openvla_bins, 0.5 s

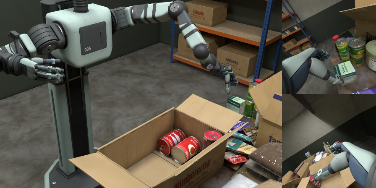R -247 -83 1017, 95 -5 32, 31 42 -85, 81, tips 13 -10 103, 18 89 104, 3 90 105, -11 90 102. L 424 -29 1566, 38 89 25, -57 44 -69, 76, tips 13 5 105, 18 -84 105, 3 -83 105, -11 -84 102. Camera 879, 0 -88 -48

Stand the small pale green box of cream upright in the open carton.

128 128 128 128 128 128 255 128 128 128 128 128 128 128 128 128 128 128 128 129 130 130 130 129 128 241 128 128 128 128 128 128 128 128 128 128 128 128
